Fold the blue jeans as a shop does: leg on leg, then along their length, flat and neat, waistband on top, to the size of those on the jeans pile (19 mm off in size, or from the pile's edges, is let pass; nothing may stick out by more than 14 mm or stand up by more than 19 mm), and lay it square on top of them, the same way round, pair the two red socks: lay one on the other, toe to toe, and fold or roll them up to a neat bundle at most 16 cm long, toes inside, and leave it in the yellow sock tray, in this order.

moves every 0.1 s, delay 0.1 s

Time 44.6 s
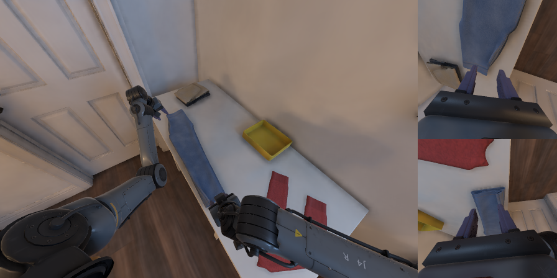C553 R511645289485588546414510451046e589573232 L434642406522590537418537457046e445634308 E540552

R500500500
L499500500500500500500
hold
L500500500
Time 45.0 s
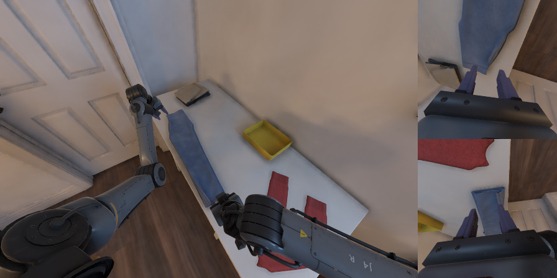C553 R511645289484588545413509451046e590573230 L434641406521591536418537456046e444634309 E540552

R501501504500500500491 L506501503500500501491
R503502515499500500500 L521501511500500503500
R505503524499500500482 L534502519500499504482
R506503526499500500500 L537504521501499504500
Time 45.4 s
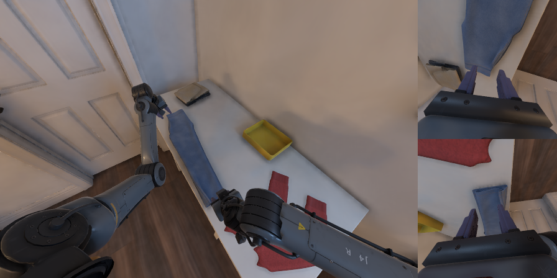C553 R512646294484588544413509451046e590574231 L440642409518591536417534456046e444633309 E540552

R505505524499500500473 L534506518501499505473
R504508522 L531507515500499505500
R504509520499499500491 L529508515500499504491
R504509520e493500506 L528509515501499504500
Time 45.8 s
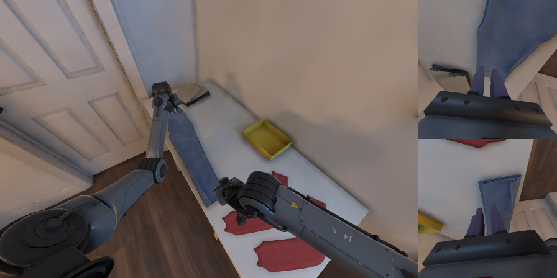C553 R514649304484589543414508450012e587576234 L455645417511592537415528455012e445629313 E540552

R504510519499500499490e493501507 L526510513501499504490
R504511516e493505506 L522511511500499504500
R503513515e494505505 L520513511500499505500
R504514515499500500500e493508505 L519516510501499504500
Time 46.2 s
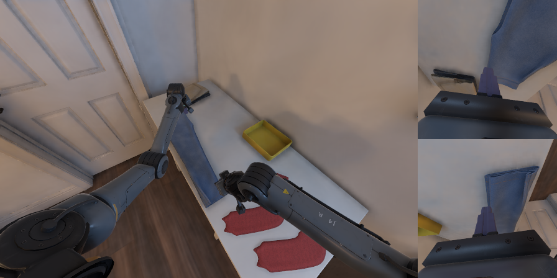C553 R516654312484590542414508450000e583577237 L466650423504593537414522453000e447624317 E540552

R504516514e491509506 L517519508501499504500
R502519511499500499500 L514521506500499504500
R501518507 L509521504500499503500
R500516503 L504520502
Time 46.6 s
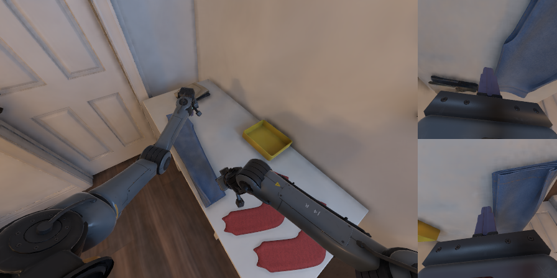C553 R517661318485590540414508449000e579580239 L473658426497593537414516452000e450620319 E540552

R501515500 L501520500
R500514500 L500519499
R500511500 L500515500
L500507500
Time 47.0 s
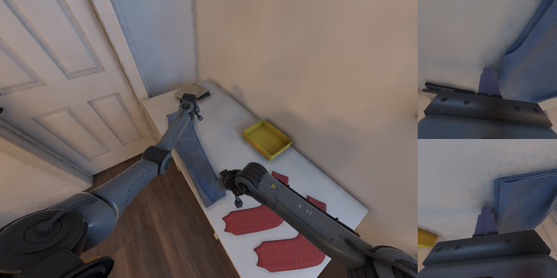C553 R517668318485590540414508450000e578585240 L473667426496593537414516452000e451620319 E540552

R500501500 L500502500
hold
hold
R497500498 L496499498
R495500496 L492499495
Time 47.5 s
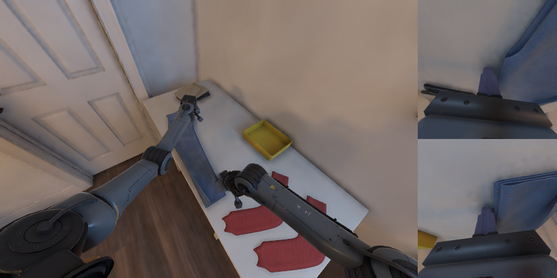C553 R517668318485590540414508450000e578585239 L473668426496593537414516452000e451620319 E540552

R493500496 L490501494
R494500496 L490501494
R495500497 L490500494
R495500497 L490500494
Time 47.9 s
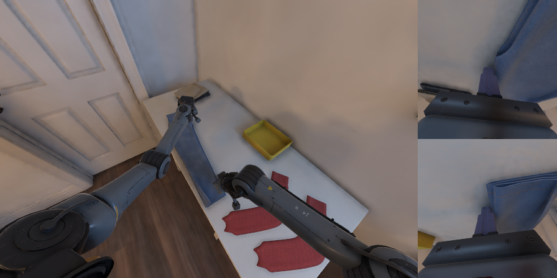C553 R515668316485590540414508450000e578586240 L470668424496593538414516452000e449624316 E540552

R494500496 L490500494
R494500496 L489500494
R494500497 L489500494
R495501498 L489500494
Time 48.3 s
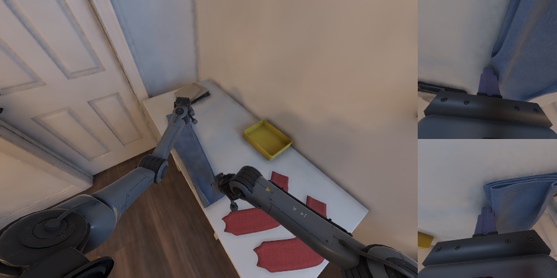C553 R512668315485590540414508450000e577586240 L465668421496593538414516452000e446628314 E540552

R497501498 L493500497
R499500499
L500500500
hold
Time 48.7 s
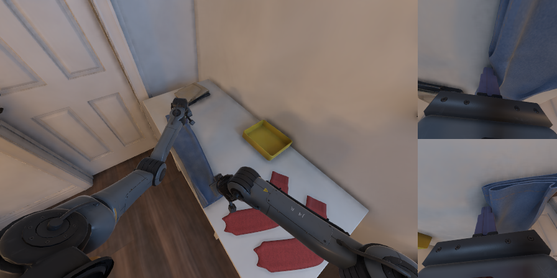C553 R511668314485590540414508450000e577587240 L462668420496593537414516452000e444630312 E540552

hold
R503499502 L507500504
R506498504e501496500 L513499508
R507497505e503494499 L513497508
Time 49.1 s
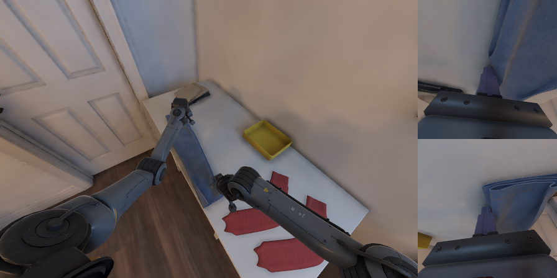C553 R512668315485590540414508449000e577586240 L463668421496593537414516452000e445629313 E540552

R505496503 L508496506
R500493501 L503492501498500500500
R497490500499499501500 L501485497496500500500
R495486501499499502500 L500478496496499500500
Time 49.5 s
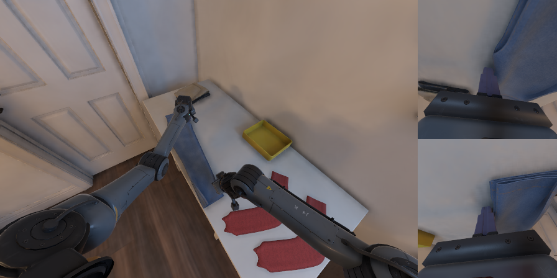C553 R513666316485590540414508450000e577584240 L467666423496593536414515451000e447625316 E540552

R495484502 L500475495496499501500
R493487502499500501500 L499479493495499501500
R491491502499499501500 L497484492495499500500
R490495501500499501500 L494491491494499500500
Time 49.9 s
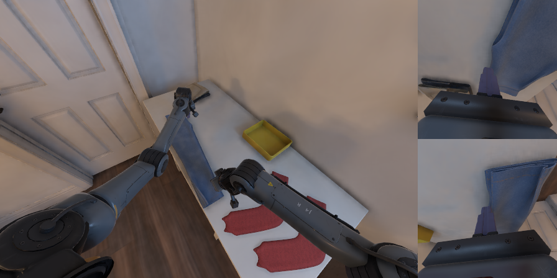C553 R511660317482591539414505449000e577582241 L467656420495595530414511449000e447622318 E540552

R489499500500499502500 L491498488494499500500
R486501499500499502500 L486502485494499500500
R483501499500499502500 L481503481494500500500
R480501499500500502500 L475503479494500500500
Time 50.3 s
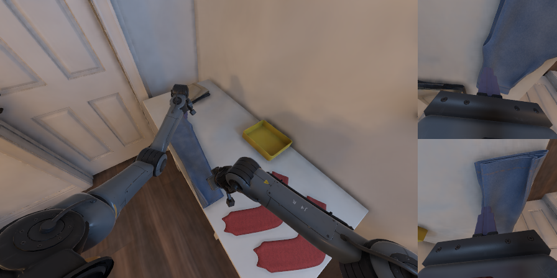C553 R506659317480590538415503447000e574582242 L463654415495598521415507447000e445623318 E540552

R479502498500500502500 L471505476493499500500
R477502497500499502500e489502506 L468507474493499501500
R477503498500499502500e489501506 L469508474494499501500
R485502499 L481506484
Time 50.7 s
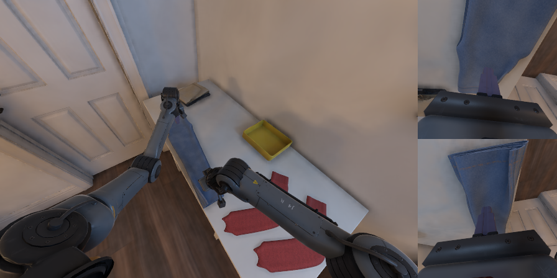C553 R496660316477590538415501447000e570584245 L450656404494599512416502446000e438629313 E540552

L494502495
hold
hold
hold
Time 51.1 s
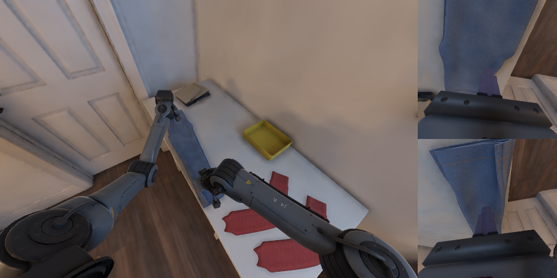C553 R493660316476589538416500446000e568584246 L446658400494599509416500446000e435632311 E540552

hold
R500506500500500501500 L500511500498500499500
R501512500499499501500 L500521500497500498500
R501512500499499501500 L501522500497500498500
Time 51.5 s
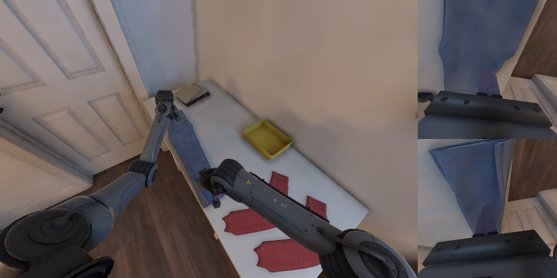C553 R493661316475589538416499446000e568585246 L445659400495600508416500446000e436632311 E540552

R499509500499499502500 L500517500498500498500
R500508500 L500511500499500499500
R500507500500499501500 L500508500
R500506500500499501500 L500506500
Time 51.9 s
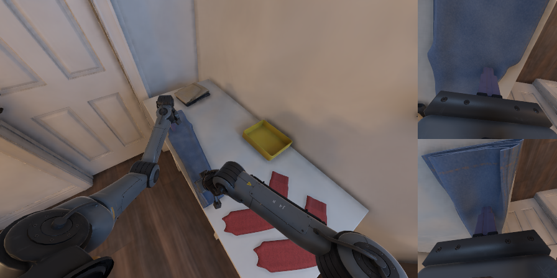C553 R493666316473589536417497445000e568588245 L445667400497600505416500446000e437632310 E540552

R500504500 L500504500
R500502499499500501500
R499501499 L499502499
R499501499500500500500 L498502498
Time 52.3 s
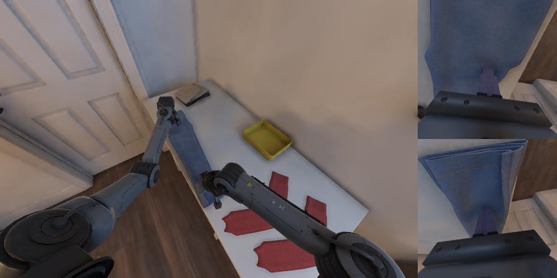C553 R493667316471589535417495444000e568589245 L445669400497600505416500446000e438633310 E540552

R498501498 L496502497
R496501497 L495502496
R495501496 L493502495
R494501495 L491502494
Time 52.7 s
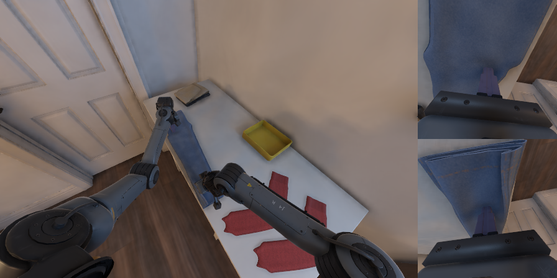C553 R492667315471589536417496444000e568589245 L444669400497600505416500446000e437634309 E540552

R494501496 L491502493
R496501497 L494502495
hold
hold
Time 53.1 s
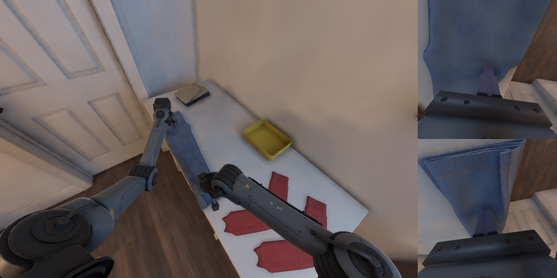C553 R490667314471589536417495444000e568590245 L441669398497600505416500446000e435635308 E540552

hold
R497501498 L496502497
R495501497499499501500 L493502495
R494501496499499502500 L491502493
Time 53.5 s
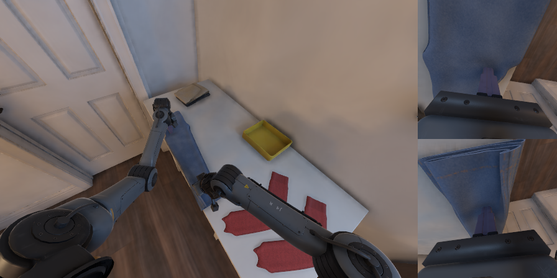C553 R489667314471589535417495444000e567590245 L441669397497600505416500446000e435635307 E540552

R494501496499499502500 L490502493
R494501496499499502500 L491502493
R494501496 L491502494
R494501496500499502500 L491502493
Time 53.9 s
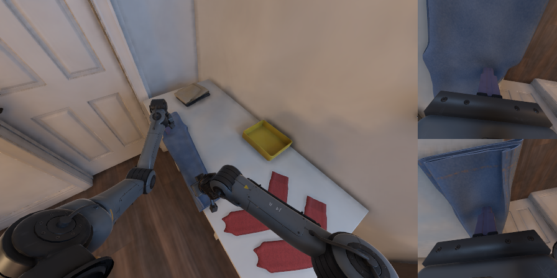C553 R487667312468589534418492443000e567590245 L437669395497600505416500446000e433637305 E540552

R494501496499499502500 L491502493
R494501495499499502500 L491502493
R494501496499499502500 L491502494
R494501496499499502500 L491502494
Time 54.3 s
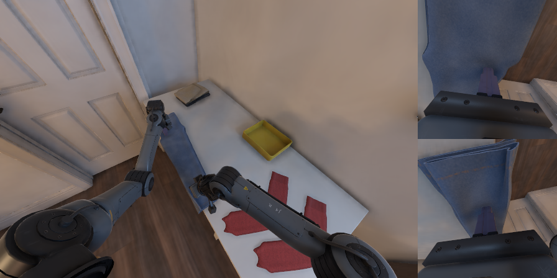C553 R485667311465588533419490442000e567591244 L433669393497600505416500446000e432639303 E540552

R495501496 L492501494
R497501497500500501500 L495502495
hold
R500501500
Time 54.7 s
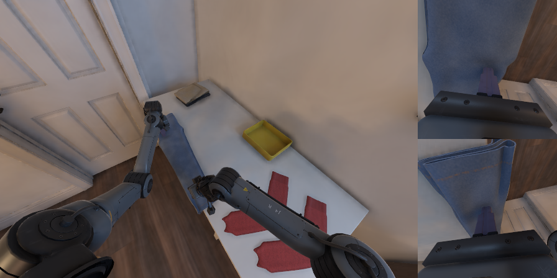C553 R484667310464587532420488441000e568592244 L431669391497600505416500446000e430640302 E540552

hold
hold
R501497500 L499498499
R501492499500500500510e502492501 L499492498500500500510
R506486498501500500508 L499486499502501499500
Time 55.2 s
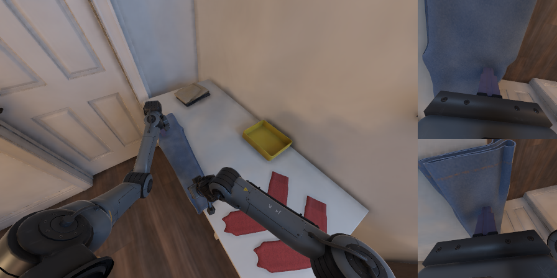C553 R484667310464587532420488441000e568592244 L431668391497600505416500446000e430640302 E540552

R512481498502500501513 L500481500505501497520
R520477497503501501500 L500477499507501496500
R526474494503501500520 L499476498507501496513
R530472493503501500500 L499479498507500495500
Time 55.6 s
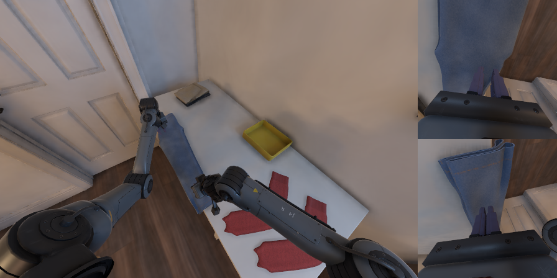C553 R489659309463586535420489441006e574588242 L431660391501599512415507447020e431640301 E540552

R531472493503501501505 L500484498507500495504
R530473493504501502500e528486478 L500490498505501496500
R528474494506501502504 L499495499503501497504e510501497
R528474494507501503500 L499497500502500497500e512501498
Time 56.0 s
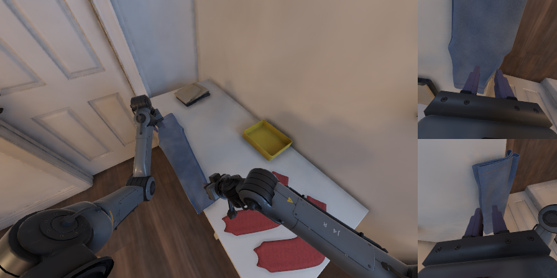C553 R502646305463584540419491442023e587582233 L430653390508597521416518449035e433642299 E540552

R528475494507501503500 L500497499502500497500e510501499
R519484496 Le508501499
R507494499
Le507499501
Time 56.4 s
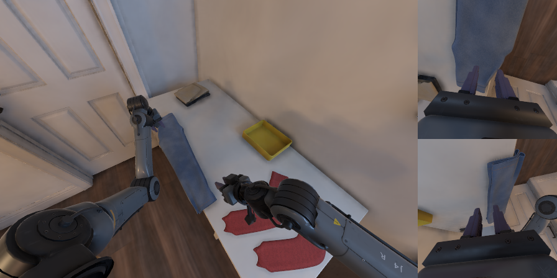C553 R513636303461578548418494443027e597579222 L430652389512596524416523450039e438642299 E540552

R506494499502500501504 L498499501501500499504
R520483495505501502500 L500499499501501498500
R530476493506502503508 L501499497501501497509
R532473493507501503500 L501499498502500497500
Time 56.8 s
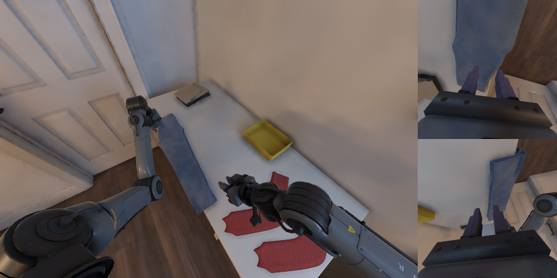C553 R518632302460576551418495443029e601578217 L430651390514596525416525451042e441642299 E540552

R533473494507501503503 L499498499503500497504
R533473494507501503500 L499499499502501497500
R525480495506501502500 L500500499501501498500e511498501
R512491498 Le511497502
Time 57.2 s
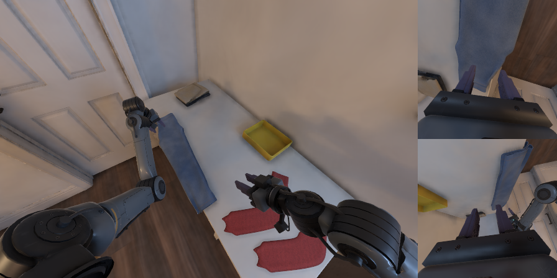C553 R532620299457568560417497444038e609577200 L430651389519594528417530452052e444642298 E540552

R502498501
R503497500501500500504 L499499501500500499504e506497501
R518487496503501501500 L500499500501500498500
R532476493506501503504e509493467 L501500498502500497504
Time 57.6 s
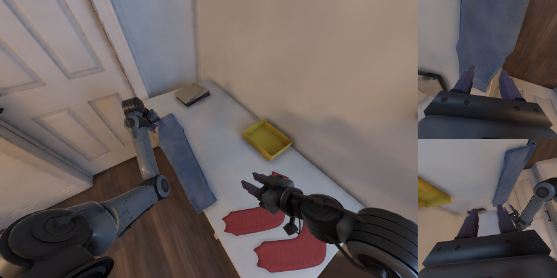C553 R536617299457566562417498445042e611576196 L430650389520594528418532453056e448641299 E540552

R537473492507501503500 L501501498502501497500
R532476494506501502500 L500500499502501497500
R517486498
R504496500501500501500
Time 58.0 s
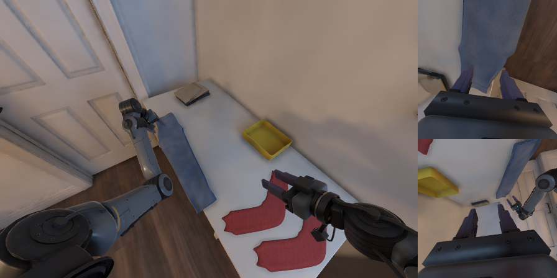C553 R550606296456558569416500446046e614574181 L430650388525592531419537455060e451640299 E540552

L500500500
hold
B498501500
B488504500
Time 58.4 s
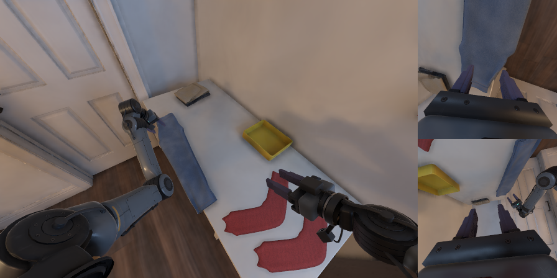C553 R552605296456557569416500446046e614574180 L430650388525592531419537455060e451640299 E540552

B474508500
B464511500
B464511500
B473508500
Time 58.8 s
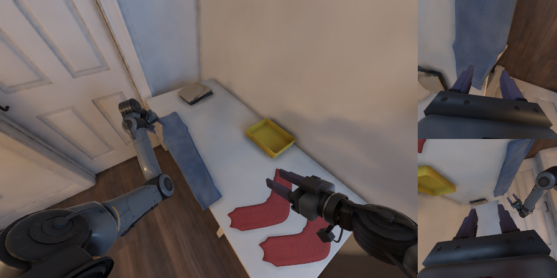C553 R552605296456557569416500446046e614574180 L430650388525592531419537455060e451641299 E540552

hold
hold
hold
hold
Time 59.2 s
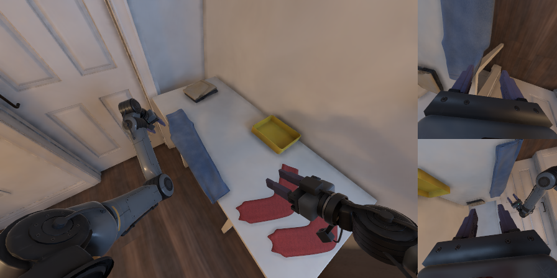C553 R552605295456557569416500446046e614574180 L430650388525592531419537455060e451640299 E540552

hold
hold
hold
hold
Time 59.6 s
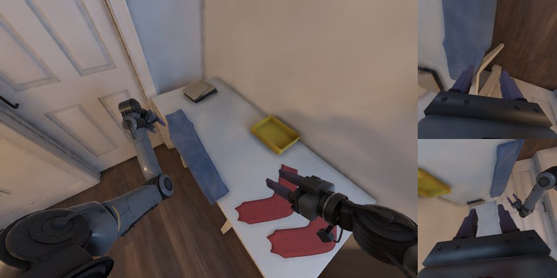C553 R552605295456557569416500446046e614574180 L430650388525592531419537455060e451640299 E540552

hold
hold
hold
L497501501501500501500
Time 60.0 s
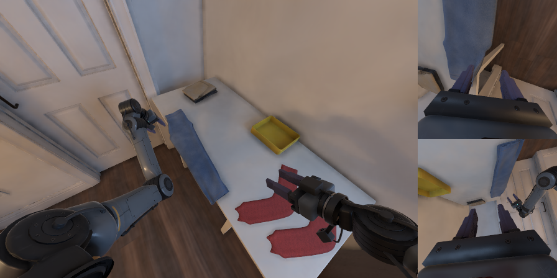C553 R552605296456557569416500446046e614574180 L430650388525592531419537455060e451640299 E540552

L493503502503501504500
L489504503505502506500
L485505504507503508500
L481505506508504511500
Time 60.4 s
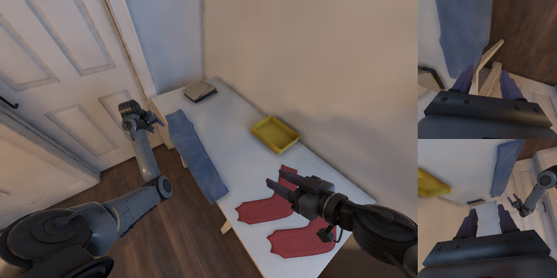C553 R552605296456557569416500446046e614574180 L427651389520592535416535458060e449642297 E540552

L478505507510505513500
L476504507511507515500
L475503507512509518500
L474500508514511520500
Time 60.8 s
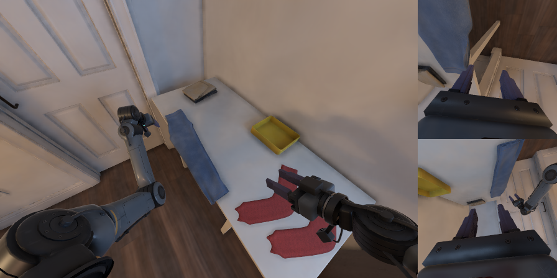C553 R552605296456557569416500446046e614574180 L418653392506588547408523469060e442646292 E540552

L475498507514512522500e469513473
L478495506515514524500e467511471
L483493505515517525500e466508470
L489490504515519526500e464505470
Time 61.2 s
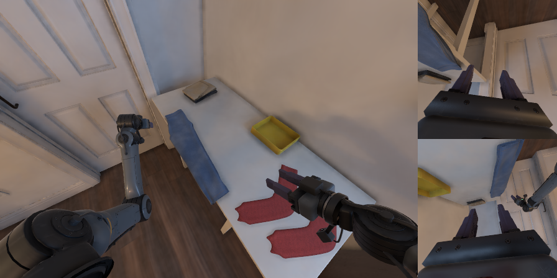C553 R552605296456557569416500446046e614574180 L407652395489575565401494490060e429652280 E540552

L496489502515521527500e463502468
L503489499514522527500e462499468
L512490496514524527500
L519491492513526527500
